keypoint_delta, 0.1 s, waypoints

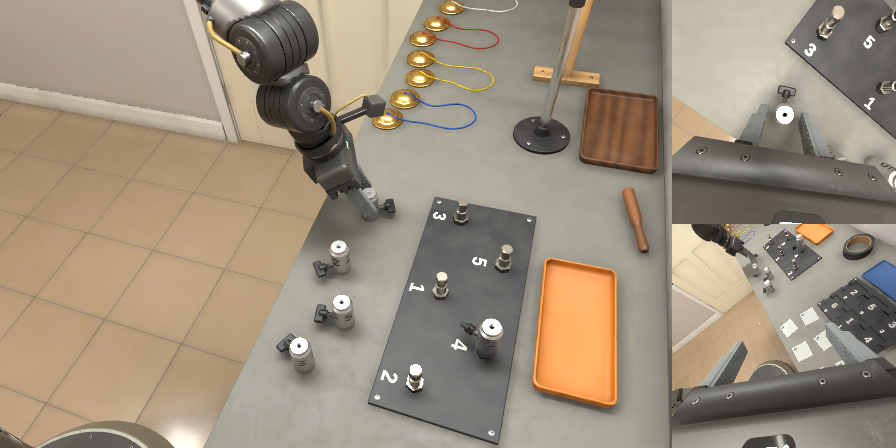R -250 399 -33, 38 64 67, 76 19 -62, 110. L -8 608 561, 40 92 3, 10 0 -100, 44. Camera 658, -7 77 64, 100 9 0

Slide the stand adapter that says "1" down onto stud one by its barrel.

R500500500 L507520500502500501502499501
